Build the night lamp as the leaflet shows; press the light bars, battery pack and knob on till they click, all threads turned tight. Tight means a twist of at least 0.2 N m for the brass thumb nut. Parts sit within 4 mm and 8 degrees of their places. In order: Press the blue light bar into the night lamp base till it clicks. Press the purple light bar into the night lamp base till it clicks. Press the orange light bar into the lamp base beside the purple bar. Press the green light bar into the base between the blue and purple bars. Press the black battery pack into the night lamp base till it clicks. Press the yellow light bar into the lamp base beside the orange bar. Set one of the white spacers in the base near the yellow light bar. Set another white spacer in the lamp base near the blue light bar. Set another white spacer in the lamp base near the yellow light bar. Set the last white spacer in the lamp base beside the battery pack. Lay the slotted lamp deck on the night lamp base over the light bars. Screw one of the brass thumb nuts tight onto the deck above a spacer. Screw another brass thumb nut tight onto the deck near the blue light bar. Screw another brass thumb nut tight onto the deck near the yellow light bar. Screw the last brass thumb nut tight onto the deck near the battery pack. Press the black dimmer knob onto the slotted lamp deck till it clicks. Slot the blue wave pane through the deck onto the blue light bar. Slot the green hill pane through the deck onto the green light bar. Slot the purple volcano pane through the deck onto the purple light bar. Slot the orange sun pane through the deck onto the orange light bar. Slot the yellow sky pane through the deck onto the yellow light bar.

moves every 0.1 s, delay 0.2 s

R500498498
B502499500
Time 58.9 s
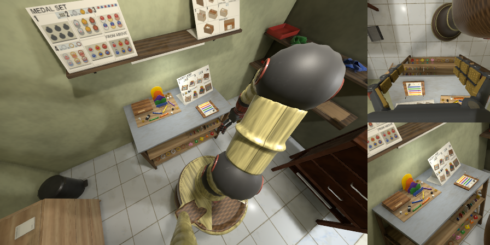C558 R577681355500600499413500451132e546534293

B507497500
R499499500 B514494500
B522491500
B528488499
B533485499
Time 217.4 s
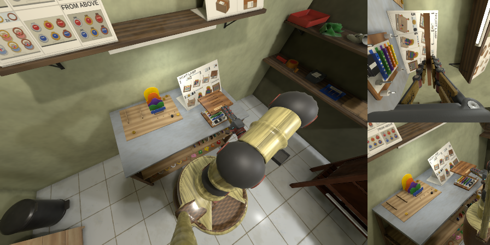C558 R573672386464498593501400498011e578570306

R511537499
R503527500
R500518500
R500510499
R500506498500500500500
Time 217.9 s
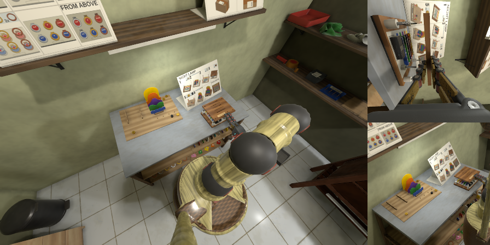C558 R582693386465498594501400498011e592591311

R500502499
hold
R499498499
hold
hold
hold
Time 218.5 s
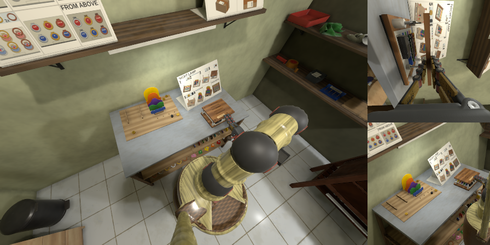C558 R582695386465499594500400499011e593592311

R499498498
R498498498
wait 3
R499501500
R499505501
R499505500
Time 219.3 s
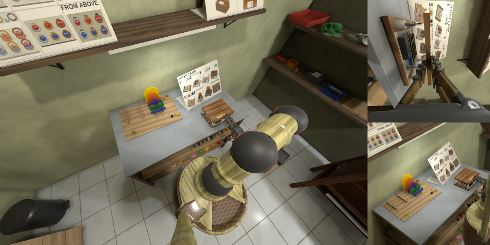C558 R581695386465499594500400499011e593592311

R499503499
R499501498
R500501499
R500501499
R500501499
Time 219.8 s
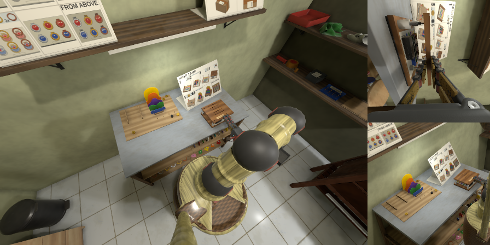C558 R581698386465499594500400499011e594596313

R500501499
R500501499
R499501498
R499501498
R500500499
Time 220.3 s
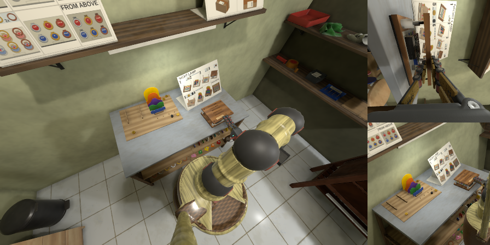C558 R581700386465499594500400499011e595597313

R500499499
hold
hold
R500499499
R500501499500500501500
R500501499
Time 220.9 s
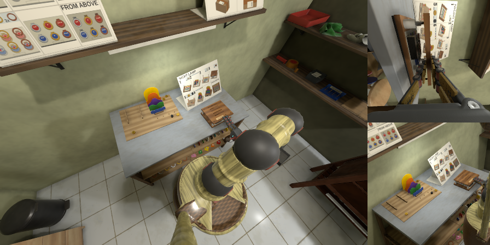C558 R581701386465499594500400499011e595598313

R499500499
R499499499
R499499499
R500499498500500500500
R501500498
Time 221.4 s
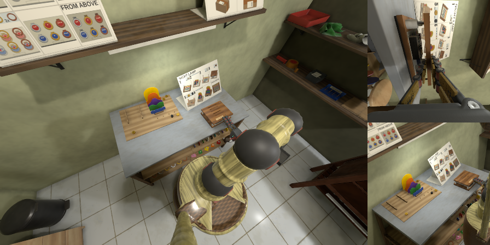C558 R581702386465500594501400500011e595599314

R501499499
R500500500501500500500
R500500500
R499500499500500500500
hold
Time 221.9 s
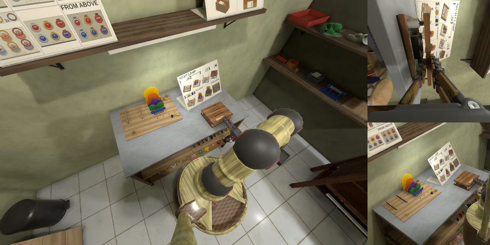C558 R581703386465500594500400500011e595600314

hold
hold
R500499499500500500510
R500499499499500499504
R499499499498500498500
R499500499496500498507
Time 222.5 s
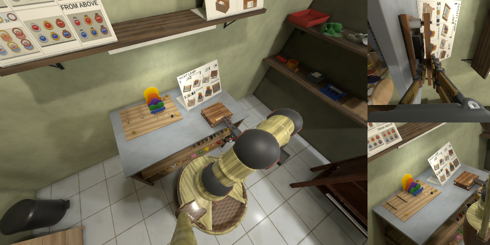C558 R581704386465502594499400502011e595599314

R499501499494500497500
R500501498494500497500
R501499496497500498500
R502498494499500499500
R504498491
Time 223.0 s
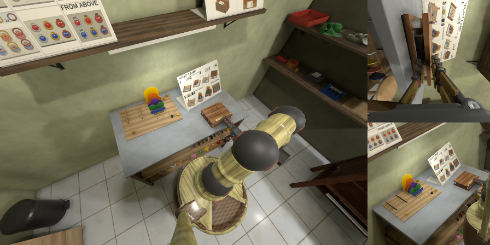C558 R581705386465510593495401509016e594594313

R506498489
R507497487498500499500
R506495487497500498520
R504488492
R501481497
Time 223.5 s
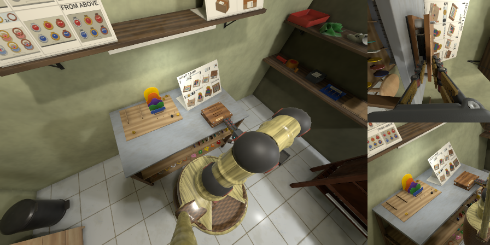C558 R584704381466514593493401512019e595591308

R499470499
R495462499500499500500
R484459498500496500500e474466488
R471461496501493499500
R456469495502491497500
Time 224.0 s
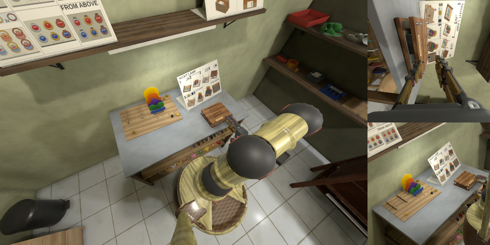C558 R584693380466515593492401513038e590580305

R448476495503489495500
R442484495504490493500
R440489495506494491500
R440493494508500488500
R442495494508505487500
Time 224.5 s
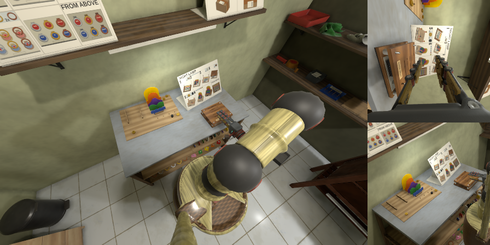C558 R557677378453516587481402508038e570564302

R451497494506507488500
R461499495505506489500
R466499496505506490500e464500499
R469499497503505490500e463498496
R471499496499504490500
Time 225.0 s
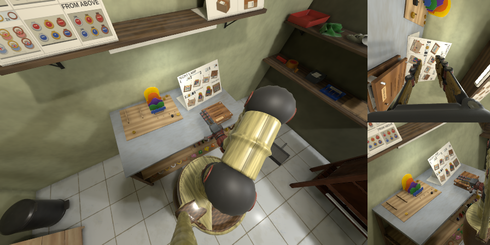C558 R534676376464516592462408501038e554561302

R473499497497504491500
R474499497497504491500
R470499496494501489500
R462500496489495485500
R456500495485490482500
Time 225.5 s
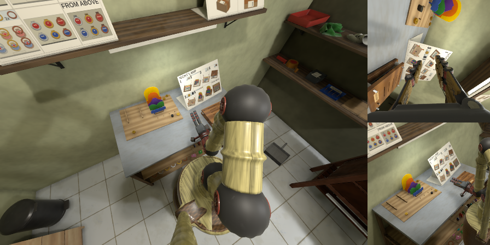C558 R517676375476524594443418507038e532555296

R455499494484486482500
R456499494484482482500
R457499495485480482500
R458499496486480482500
R457499495486480483500
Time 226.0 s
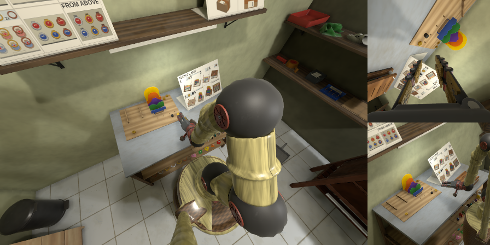C558 R496677372471553580420441510038e528542285

R457499495486479483500
R457499496486478482500
R458499496487478482500e483498517
R457499496487478483500e479502521
R455499494487478483500e472504526
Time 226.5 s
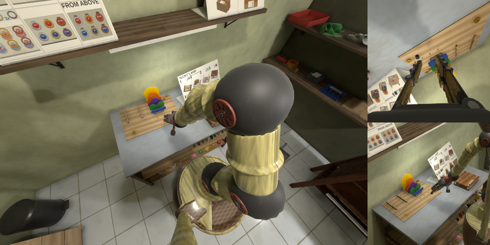C558 R472677370469581550405472487038e525535285

R453499493487477484500e466508529
R455499495487477484500
R456500496487478485500
R453501497488478487500
R449502497491479490500
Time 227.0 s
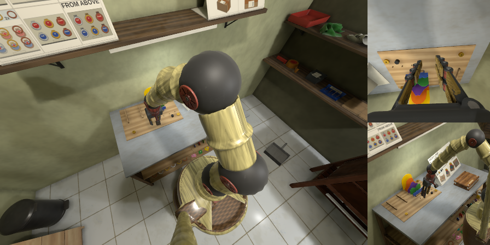C558 R445677366487598515414497449038e505539300

R446505497494480493500
R445508496497483496500
R455508497499488499500
R478503499500494501500
hold
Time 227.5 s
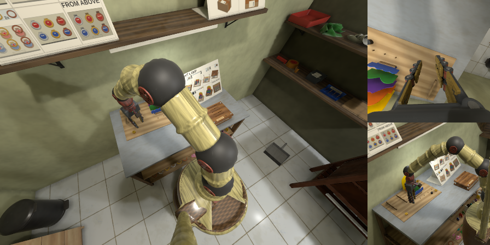C558 R419680363501600500436501423038e486549308

hold
hold
hold
hold
R501500501
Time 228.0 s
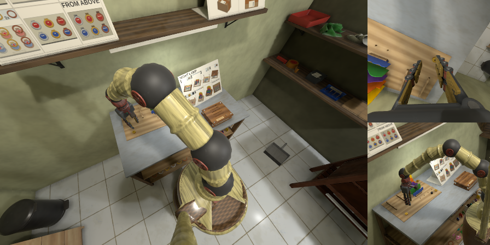C558 R414681363500600500440500420038e482551310

R502500501
R502499501
hold
hold
R484509498500497500500
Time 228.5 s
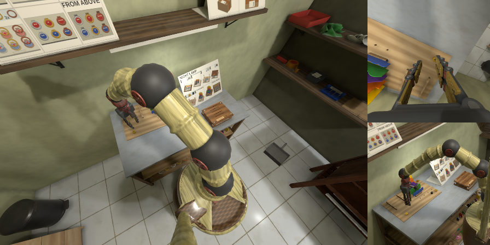C558 R414681363500600500440500420038e483552310

R469520497500495500500
R473529497500496500500
R487529499
R499523499500499501500
R503515499
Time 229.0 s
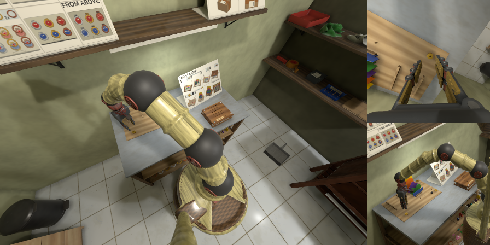C558 R404689363501600500444500417038e475559313

R502510500
R501506500
R501502500
hold
R501498499
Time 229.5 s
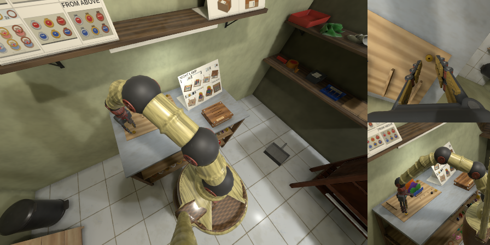C558 R404699363500600500445500417038e471564315

hold
hold
hold
R502498499
R503497499
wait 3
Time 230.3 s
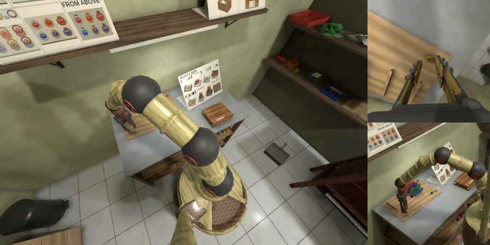C558 R404699362500600500445500417038e472563314

R501507500
R501516500
R502519499
R502516499
R502511500
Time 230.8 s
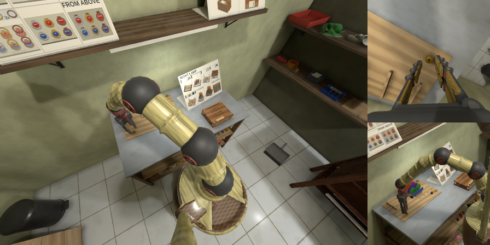C558 R404704362500600500445500417038e470567316

R502507500
hold
R501499499
R501498499500500500462
hold
